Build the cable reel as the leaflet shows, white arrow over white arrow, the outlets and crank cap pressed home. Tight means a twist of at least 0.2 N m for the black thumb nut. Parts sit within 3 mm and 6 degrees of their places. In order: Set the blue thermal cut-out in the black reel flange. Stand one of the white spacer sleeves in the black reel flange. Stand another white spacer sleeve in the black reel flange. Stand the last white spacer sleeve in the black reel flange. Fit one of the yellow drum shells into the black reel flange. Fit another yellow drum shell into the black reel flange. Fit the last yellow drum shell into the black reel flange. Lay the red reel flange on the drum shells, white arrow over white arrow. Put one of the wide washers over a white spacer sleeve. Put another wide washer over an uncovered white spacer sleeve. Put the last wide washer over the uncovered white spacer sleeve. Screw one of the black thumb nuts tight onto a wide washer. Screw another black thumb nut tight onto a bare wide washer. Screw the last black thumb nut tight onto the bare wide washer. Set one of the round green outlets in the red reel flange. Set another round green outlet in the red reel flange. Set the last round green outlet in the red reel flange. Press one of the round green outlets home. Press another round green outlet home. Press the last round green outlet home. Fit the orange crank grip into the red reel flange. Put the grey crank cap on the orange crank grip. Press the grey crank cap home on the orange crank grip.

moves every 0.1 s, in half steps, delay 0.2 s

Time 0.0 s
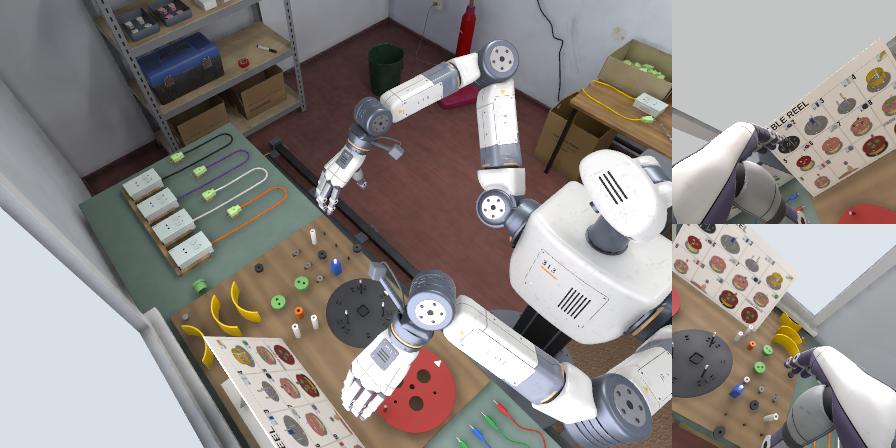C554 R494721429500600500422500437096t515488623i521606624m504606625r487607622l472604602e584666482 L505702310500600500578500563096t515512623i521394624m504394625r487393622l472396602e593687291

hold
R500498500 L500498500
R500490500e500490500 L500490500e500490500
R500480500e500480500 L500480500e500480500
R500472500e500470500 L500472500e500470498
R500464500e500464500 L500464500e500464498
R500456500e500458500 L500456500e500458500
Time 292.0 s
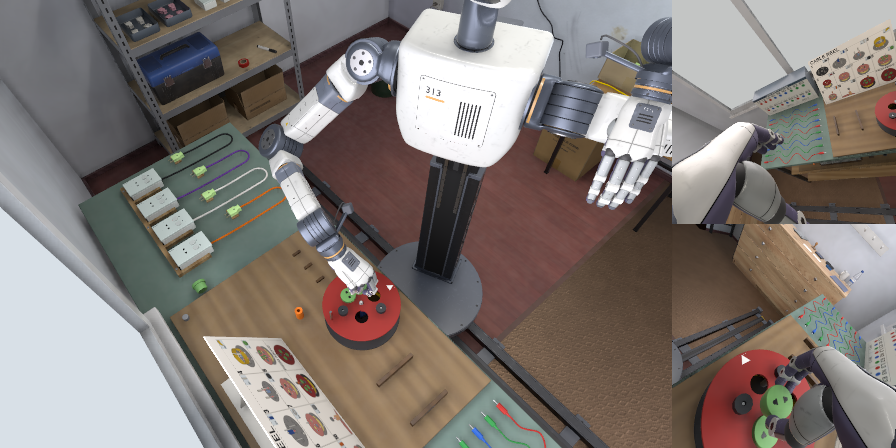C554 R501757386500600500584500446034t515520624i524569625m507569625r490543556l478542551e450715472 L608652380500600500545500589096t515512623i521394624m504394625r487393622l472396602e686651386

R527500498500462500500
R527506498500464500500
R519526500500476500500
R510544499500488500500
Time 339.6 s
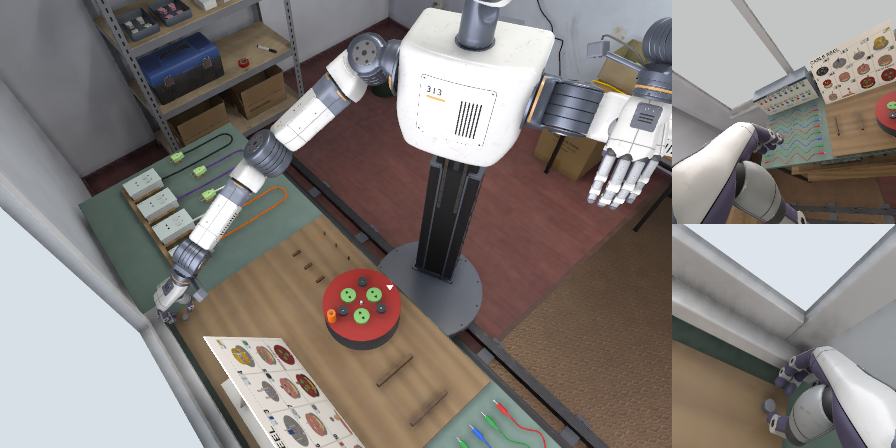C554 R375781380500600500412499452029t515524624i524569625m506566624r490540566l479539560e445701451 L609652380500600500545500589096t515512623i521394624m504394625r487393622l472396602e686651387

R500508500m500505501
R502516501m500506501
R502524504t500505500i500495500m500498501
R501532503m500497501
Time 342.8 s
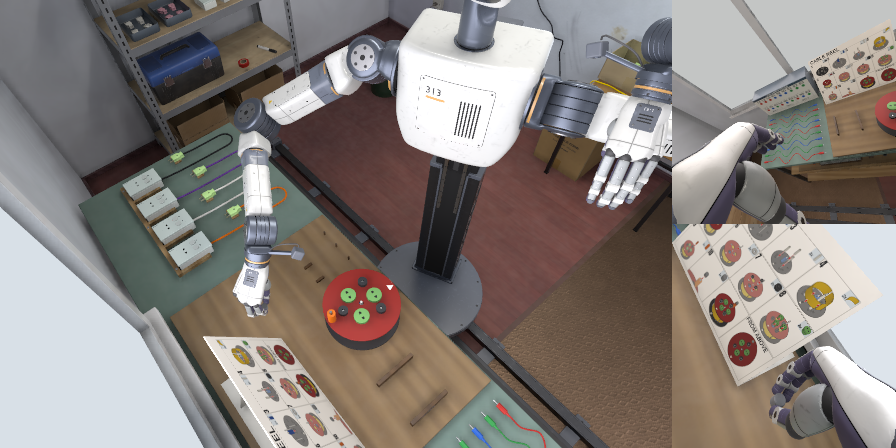C554 R441759373500600501469500405010t515532624i524558626m507556625r490543556l478542551e437697478 L608652380500600500545500589096t515512623i521394624m504394625r487393622l472396602e686651387

R610480487500462500500e504504472
R610482487501464498500e505504465
R608482486501464498500e508508462
R587496489500470500500
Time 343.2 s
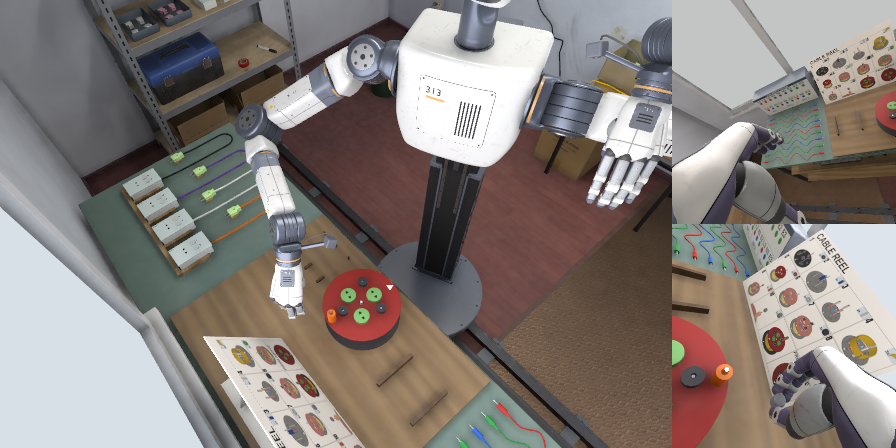C554 R464755371499600500496500400010t515532624i524558626m507556625r490543556l478542551e438699474 L608652380500600500545500589096t515512623i521394624m504394625r487393622l472396602e686651387

R556512493500482500500
R527516498498490499500
R509510501
hold
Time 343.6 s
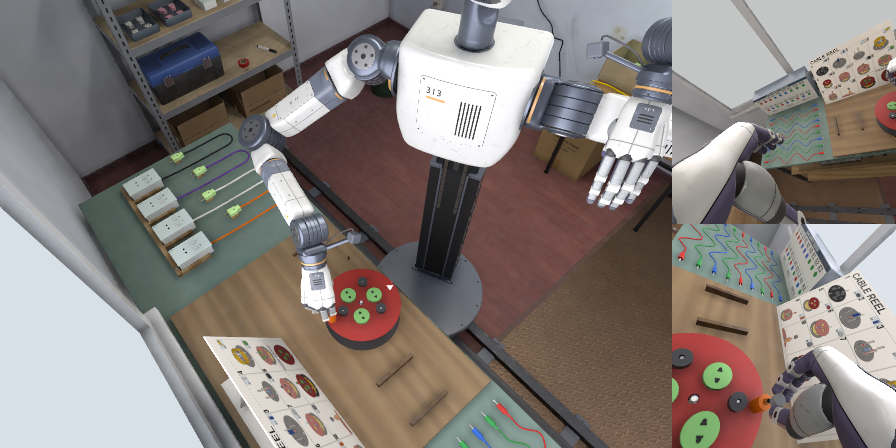C554 R481756369499600500515501401010t515532624i524558626m507556625r490543556l478542551e440701467 L608652380500600500545500589096t515512623i521394624m504394625r487393622l472396602e686651386

R500500500
hold
hold
R502502501
R502506501
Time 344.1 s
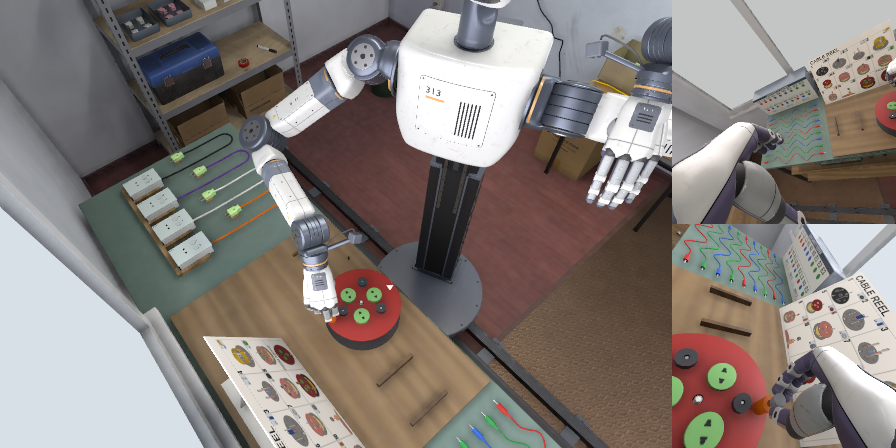C554 R481756369500600500516500401010t515532624i524558626m507556625r490543556l478542551e440702467 L608652380500600500545500589096t515512623i521394624m504394625r487393622l472396602e686651386

R500510500
R500510500
R500510500
R500510500
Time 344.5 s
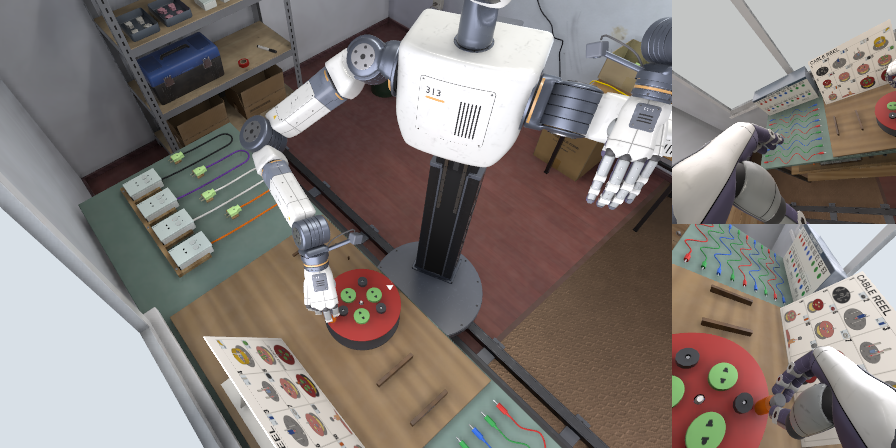C554 R481757369500600500516500401010t515532624i524558626m507556625r490543556l478542551e441702467 L608652380500600500545500589096t515512623i521394624m504394625r487393622l472396602e686651386

R500510500
R500508500
hold
hold
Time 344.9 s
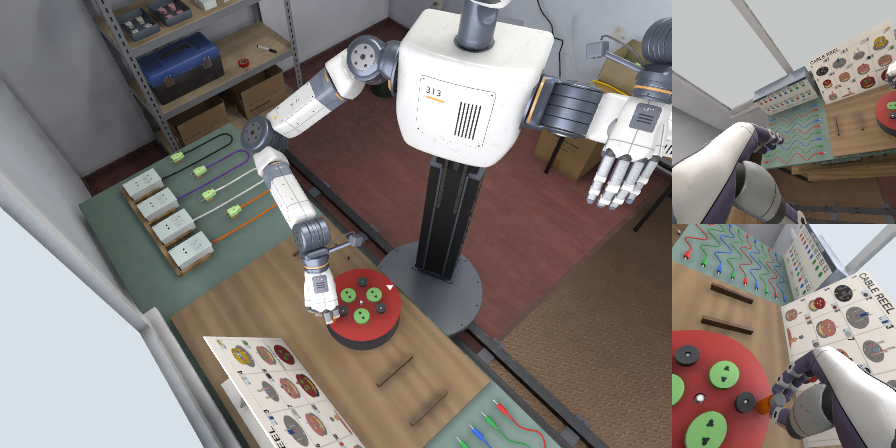C554 R482759369500600500516500401010t515532624i524558626m507556625r490543556l478542551e441703467 L608652380500600500545500589096t515512623i521394624m504394625r487393622l472396602e686651386

hold
hold
Rt501507499i500496499m500497499
R500500500t500502500i500499500m500499500
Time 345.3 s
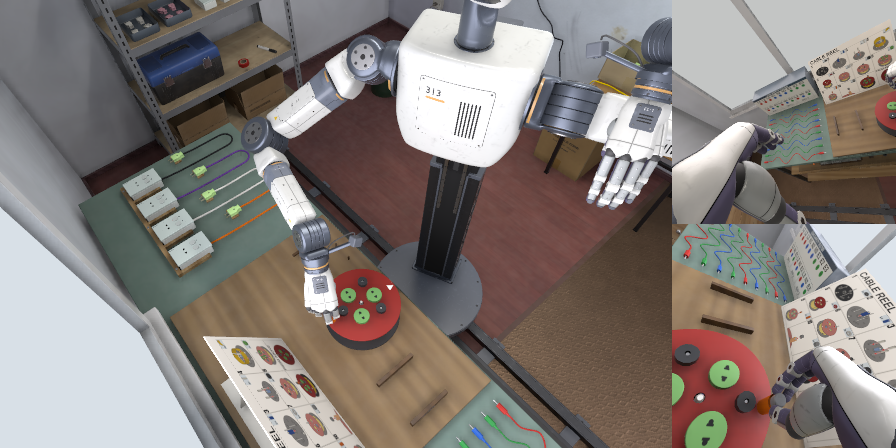C554 R481760369500600500516500401010t515532624i524558626m507556625r490543556l478542551e441703467 L608652380500600500545500589096t515512623i521394624m504394625r487393622l472396602e686651386

Rt500499500i500502500m500502500
Rt500497500i499504500m500504500
Rt500494500i500508500m500509500r500499501l500500501
R500498500t500493500i500508500m500511500r500498504l500499504
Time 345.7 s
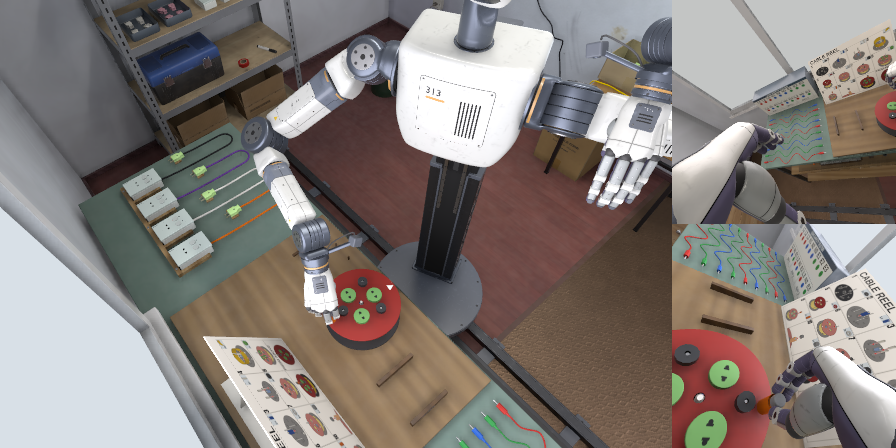C554 R481760369500600500516500401013t515530625i524559626m507558626r490543556l478542551e441703467 L608652380500600500545500589096t515512623i521394624m504394625r487393622l472396602e686651386

R500484500t500498500m500507500r500499503l500499503
R498468499m500502500r500499506l501498505
R498462499l500500503
R500466500r500500504l500500503
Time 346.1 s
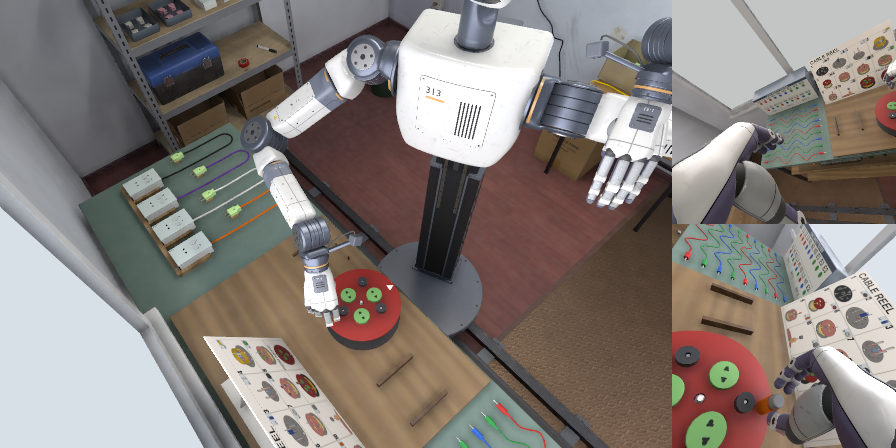C554 R482758369500600500516500401028t515525625i524568626m507568626r490542559l478540554e441703467 L608652380500600500545500589096t515512623i521394624m504394625r487393622l472396602e686651386

R500480500503500499500i500499500r500500502
Rr500500502l501500501
R500500500500500500500l501500501
Rr500499501
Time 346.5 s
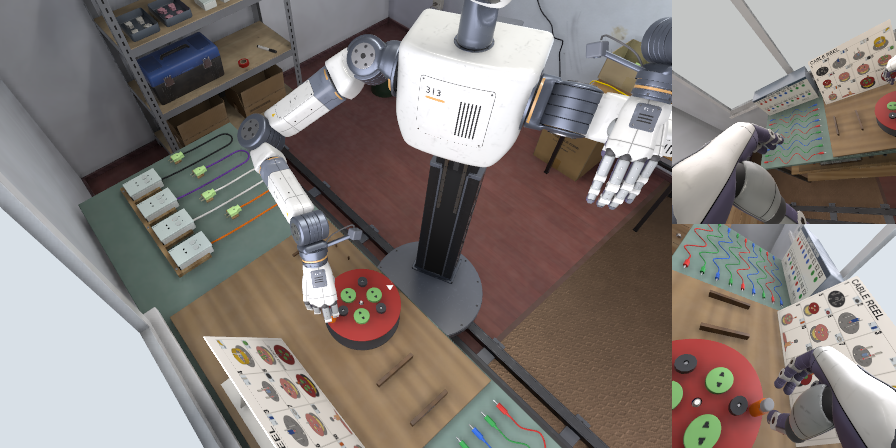C554 R481752369500600501516501401026t515526625i524567626m507568625r490541564l478540558e440700466 L608652380500600500545500589096t515512623i521394624m504394625r487393622l472396602e686651386

R500500500r500499501l500499501
Ri500501500
Rt515507499i501513501m500505501r500500502
Rt540525491i502538497m500525504r500498514l501498505
Rt549543476i503558484m499557497r497523546l497506528
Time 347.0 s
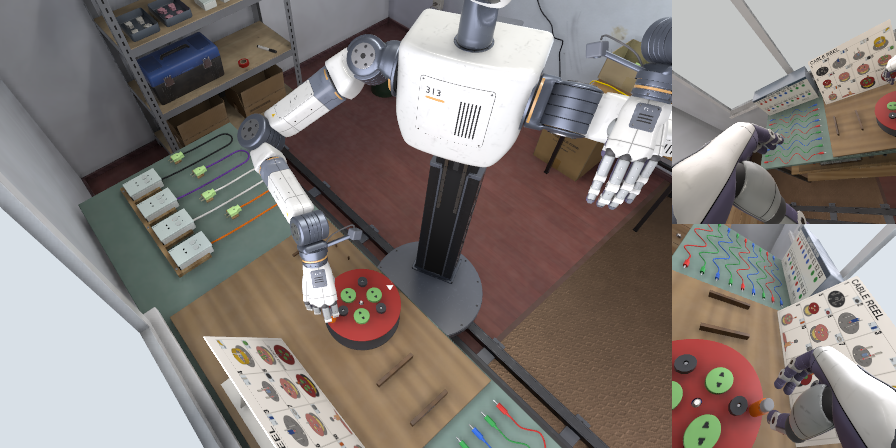C554 R481752369500600500516500401027t516526625i524568626m507568626r490540566l478539559e440700466 L608652380500600500545500589096t515512623i521394624m504394625r487393622l472396602e686651386

Rt533555461i501554476m498568482r493575547l488542544
Rt500556456i500536476m498555473r493603510l476573524
Rt489536471r496577483l483571497
Rt490514489i500503497m499506495r500524487l496536487
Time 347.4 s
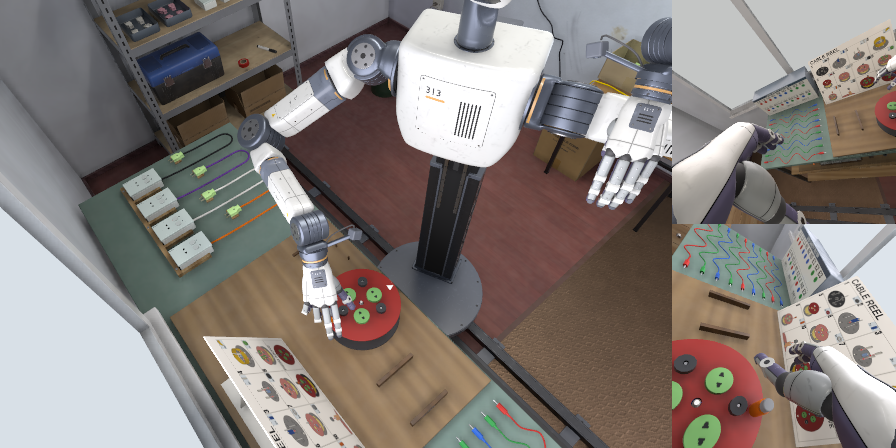C554 R481752369500600500516500401041t571578594i526632608m505635618r485590622l467561602e440701466 L608652380500600500545500589096t515512623i521394624m504394625r487393622l472396602e686651386

Rt499498503i497489511m499493506r500501499l501512491
Rt498485511i491460526m499451522r501479513l502497502
Rt489472514i491430525m500409502r504430511l507462513
Rt476461508i495425512m502412467r507408476l516428495
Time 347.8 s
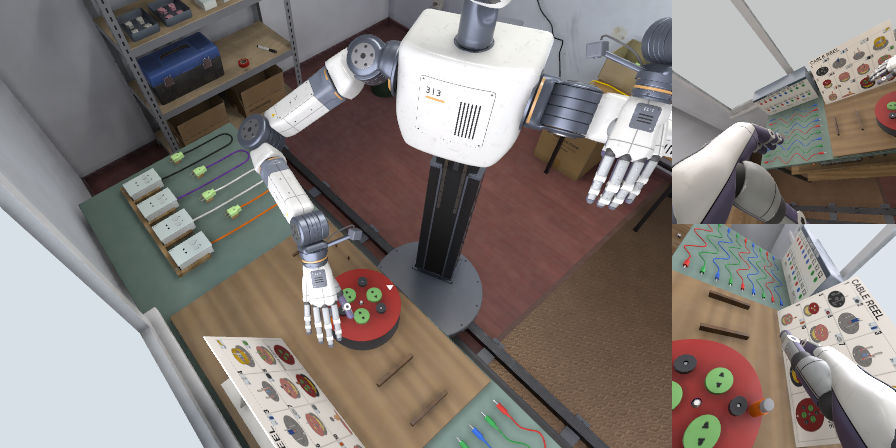C554 R481752369500600500516500401024t560600577i524634608m504644611r483636605l459617591e440700466 L608652380500600500545500589096t515512623i521394624m504394625r487393622l472396602e686651386

Rt468459496i499453500m503448452r506432450l516434466
Rt476470492i501480497m502485470r503476456l504465461
Rt488485494l504492477
Rt496495498m500500494r500500494l503500494
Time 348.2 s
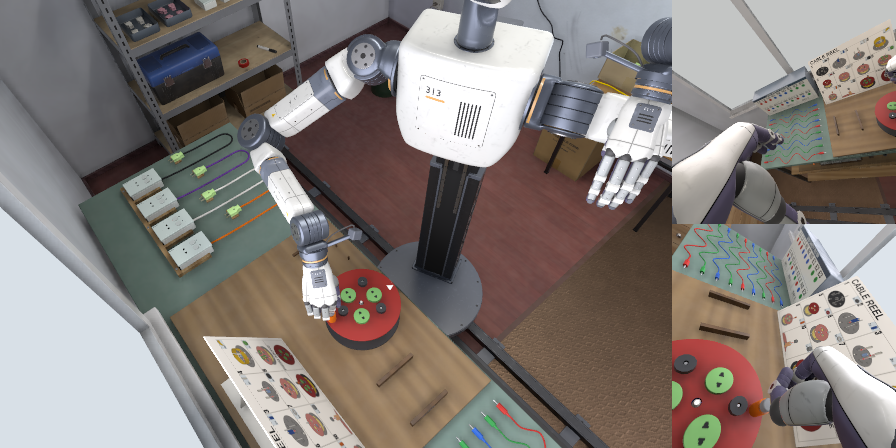C554 R481752369500600500516500401000t531555585i516555626m506545583r490540577l473540576e440700466 L608652380500600500545500589096t515512623i521394624m504394625r487393622l472396602e686651386

R500502500t497497499i500495499l502501495
R493510503m500500497
R490520505
R491524504
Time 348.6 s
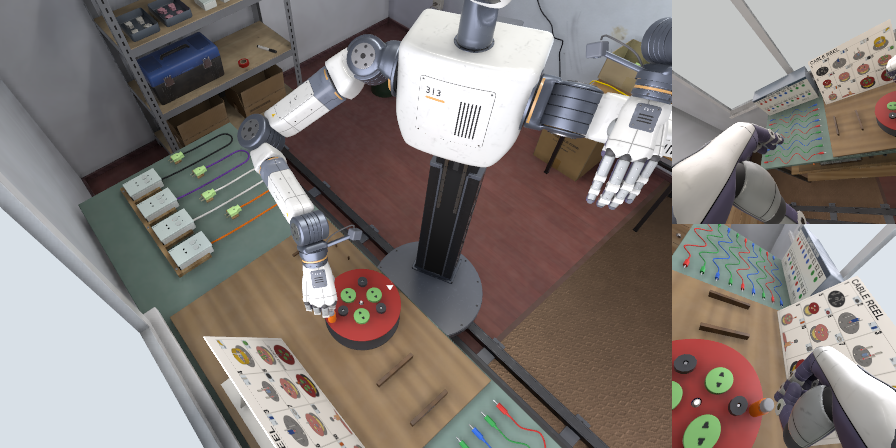C554 R481752369500600500516500401000t522545581i517550625m506544575r490540566l477539561e440701466 L608652380500600500545500589096t515512623i521394624m504394625r487393622l472396602e686651386

R497524501
R500520500
R500518500
R502522501
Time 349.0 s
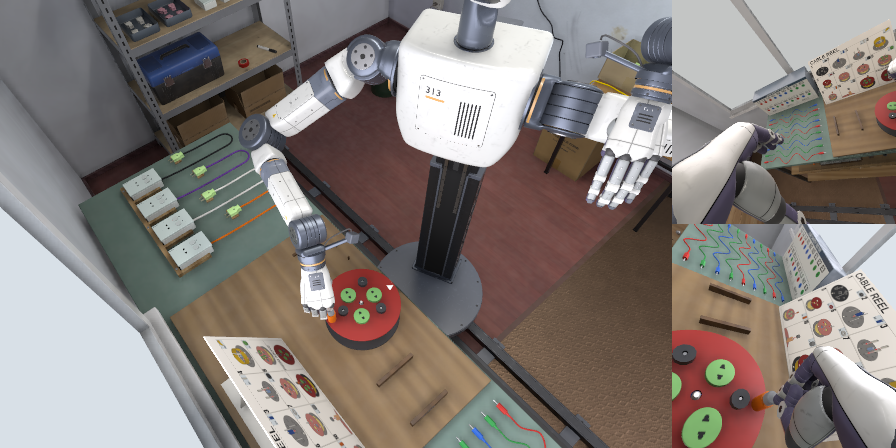C554 R480757369500600500516500401000t521544580i517546624m506544574r490540566l478539559e440702468 L608652380500600500545500589096t515512623i521394624m504394625r487393622l472396602e686651386

R501530503i500502501
R500536504
R500542507i499506502
Ri499506502
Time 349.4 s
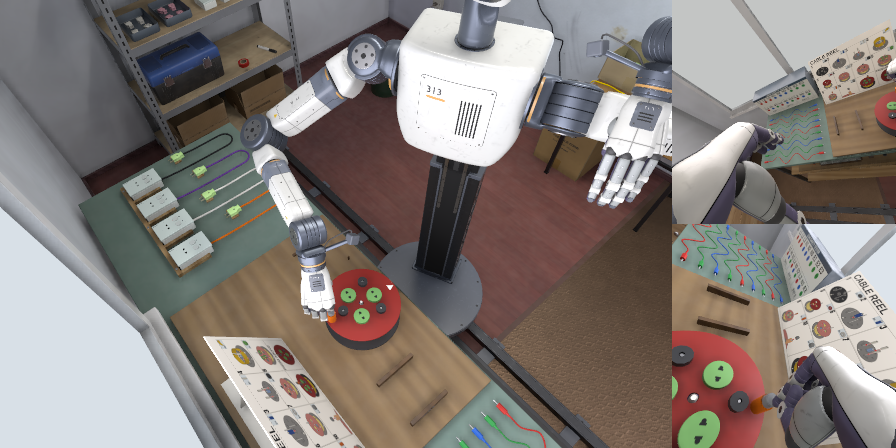C554 R480757368500600498516498401000t521544580i518542623m506544574r490540566l478539559e441702467 L608652381500600500545500589096t515512623i521394624m504394625r487393622l472396602e686651386

Ri498509503
Ri498511504
Ri498512504
Ri498513505
hold
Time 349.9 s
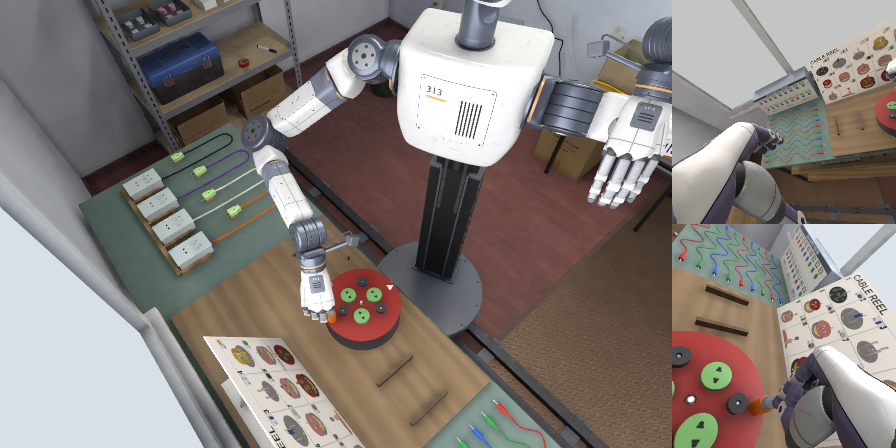C554 R480758368500600498515498401000t521544580i518542622m506544574r490540566l478539559e441703467 L608652380500600500545500589096t515512623i521394624m504394625r487393622l472396602e686651387

R502536511i498513505
R502514508504500500500i497514505
R500486507
R494450506500500500500i498513504e482472505
R482418510i499504501
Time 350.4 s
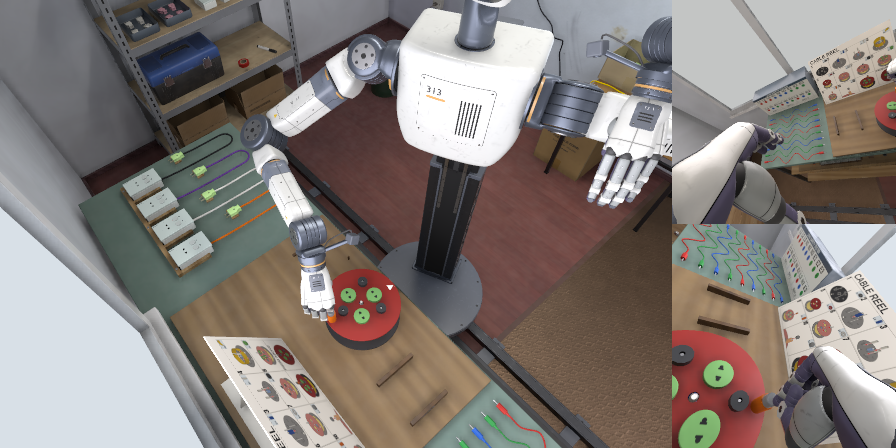C554 R480757369500600499516499401000t521544580i517546624m506544574r490540566l478539559e441702467 L608652380500600500545500589096t515512623i521394624m504394625r487393622l472396602e686651386

R467422536i501495499
R453442558i501493498
R443458570i501494498
R440466571503500499500
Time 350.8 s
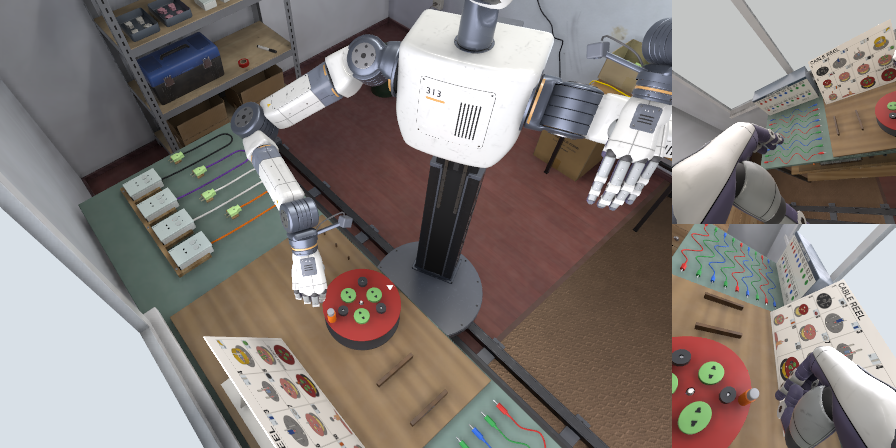C554 R475743374500600499515499401000t521544580i516553626m506544574r490540566l478539559e436695471 L608652380500600500545500589096t515512623i521394624m504394625r487393622l472396602e686651386

R441470569i500498500
R447470564i500498500
R460476551i500499500
R474484533
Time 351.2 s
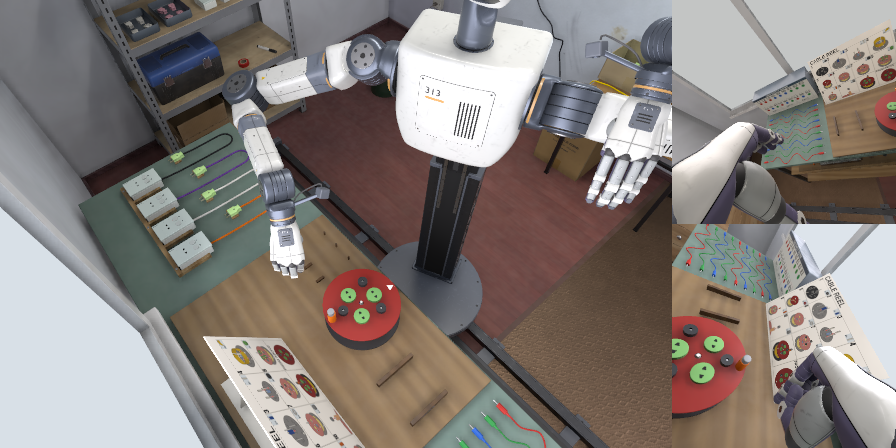C554 R462736389500600499515500401000t521544580i517548625m506544574r490540566l478539559e431683488 L608652380500600500545500589096t515512623i521394624m504394625r487393622l472396602e686651386

R486494515
hold
hold
hold
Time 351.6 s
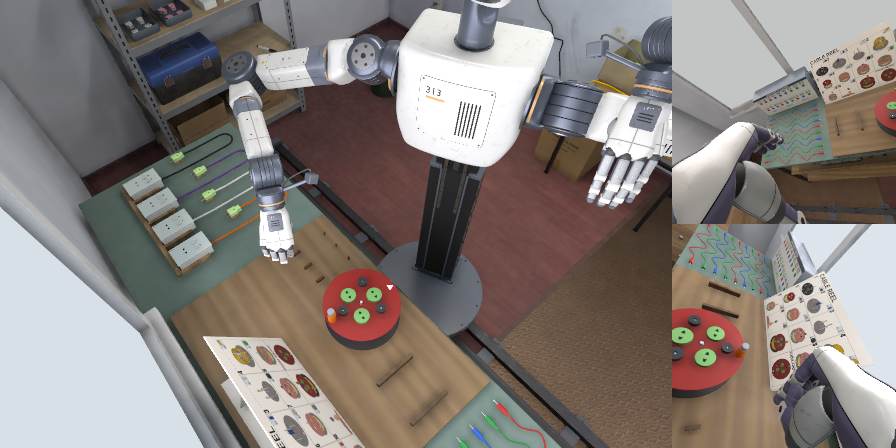C554 R458733395500600500515500401000t521544580i517547624m506544574r490540566l478539559e431676497 L608652380500600500545500589096t515512623i521394624m504394625r487393622l472396602e686651386

hold
hold
Rt500500502i500504501m500500501
Rt499498517i499518504m500501511r500499505l500499501
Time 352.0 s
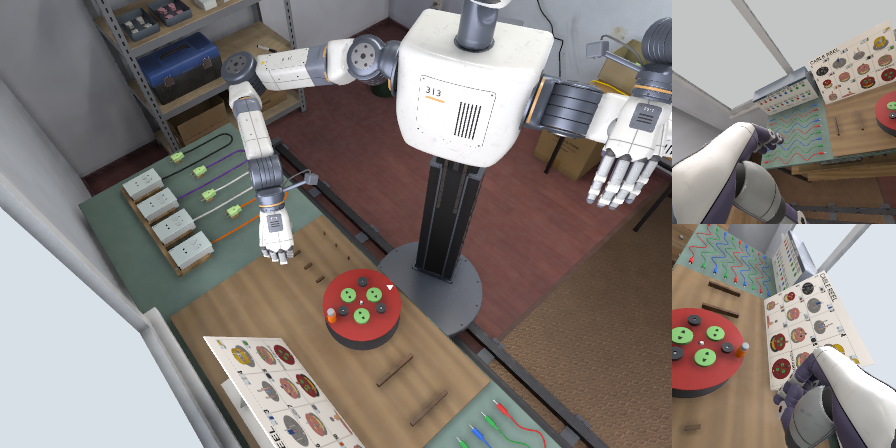C554 R458733395500600500515500401000t521544580i517547624m506544574r490540566l478539559e431676497 L608652380500600500545500589096t515512623i521394624m504394625r487393622l472396602e686651386

Rt497481538i499536504m499510532r499501524l501497515
Rt495458540i502545502m498538546r498527550l499510539
Rt496449523i504540497m498559536r498555548l494543545
Rt498466505i502526495m499550515r498562526l493563526
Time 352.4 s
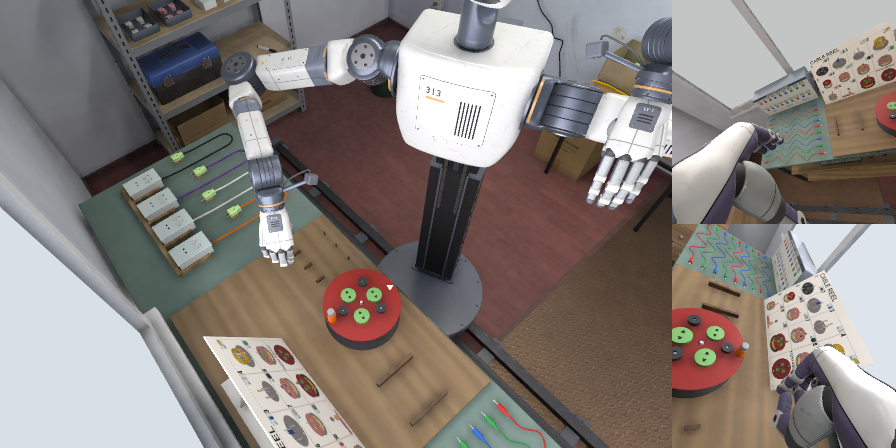C554 R458733395500600500515500401010t519535611i516571629m505548599r489539584l479536570e431676497 L608652380500600500545500589096t515512623i521394624m504394625r487393622l472396602e686651386

Rt499482497i502513496r500534505l497547504
Rm500508499r500517498l500523494
Rl500509496
Rt500499500l499507496
